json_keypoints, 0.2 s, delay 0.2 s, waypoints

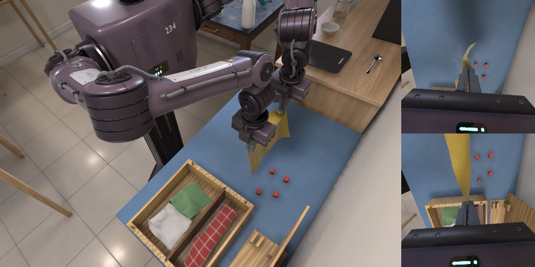R 422 45 276, 0 -1 -100, 100 10 0, 2. L 402 237 277, 1 0 -100, 100 10 1, 2. Base. Camera 651 -292 901, -48 34 -80, 69 72 -10
{"right": {"points": [421.9, 46.0, 395.5, 411.1, 44.4, 275.5, 432.7, 46.5, 275.5]}, "left": {"points": [401.0, 236.6, 397.1, 412.7, 237.6, 277.2, 390.6, 235.4, 277.1]}, "base": [0.0, 0.0, 0.000]}

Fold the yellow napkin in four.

{"right": {"points": [422.4, 44.5, 393.5, 411.9, 44.4, 273.6, 431.9, 46.4, 273.5]}, "left": {"points": [401.0, 236.6, 395.1, 413.4, 237.6, 275.2, 389.9, 235.4, 275.1]}, "base": [-0.2, -0.4, 0.000]}
